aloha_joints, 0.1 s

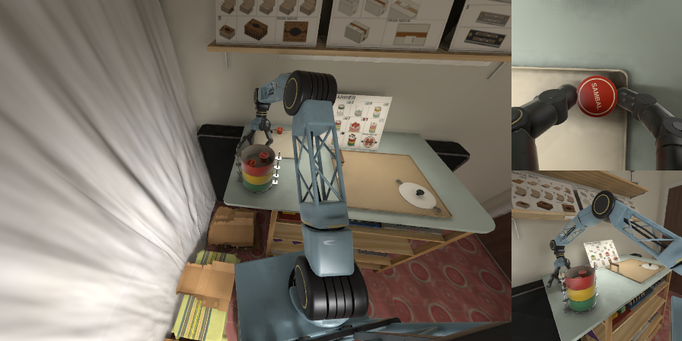R joints 7 49 12 71 0 84 -71, 770 34 41, -41 13 -90, 28 96 1, 39, tips 0 -32 176, 30 117 162, 0 30 178, -30 118 162. Torso joints 472. Base. Camera 18 189 697, 66 -12 -74, -18 -98 0
[0.125, 0.859, 0.214, 1.247, -0.007, 1.471, -1.234, 0.25, 0.000, -0.032, 0.176, 0.030, 0.117, 0.162, 0.000, 0.030, 0.178, -0.030, 0.118, 0.162, 0.472, 0.000, 0.000, 0.000]

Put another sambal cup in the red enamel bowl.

[0.124, 0.859, 0.214, 1.246, -0.007, 1.471, -1.234, 0.16, 0.000, -0.025, 0.174, 0.030, 0.119, 0.161, 0.000, 0.019, 0.175, -0.030, 0.122, 0.159, 0.472, 0.000, 0.000, 0.000]
